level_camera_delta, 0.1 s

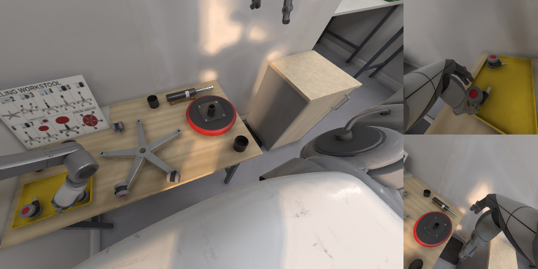R 188 163 515, 0 100 0, -42 0 91, 104, tips 9 -10 133, 26 112 135, 7 113 135, -11 43 72. L -537 662 125, -37 91 16, 41 0 91, 58, tips 13 -14 134, 26 -89 135, 7 -89 135, -11 -43 71. Base. Head -25 57. Camera 1412, 0 84 54, 100 0 0

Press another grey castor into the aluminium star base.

R500500500500500500500t500500500i500500500r499500500 L501517500500500500492t501496500i500505500m500505500r500499500 B500500500
